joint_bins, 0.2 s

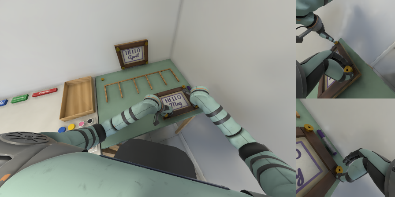R joints 31 30 -37 105 54 -136 140, 468 -219 66, 0 0 -100, 66 -75 0, 36, tips 13 15 105, 18 63 105, 4 64 105. L joints 23 13 -43 110 51 -90 25, 355 -34 49, 0 0 -100, -52 85 0, 18, tips 13 -24 104, 18 -53 105, 3 -55 105. Torso joints 300. Base. Head 12 53. Camera 100 15 615, 52 13 -84, 21 -98 -2

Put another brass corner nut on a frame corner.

128 128 128 128 128 128 128 112 128 128 128 128 128 128 128 128 128 128 129 128 127 128 130 127 10 128 128 128 128 128 128 128 128 128 128 128 128 128 128 128
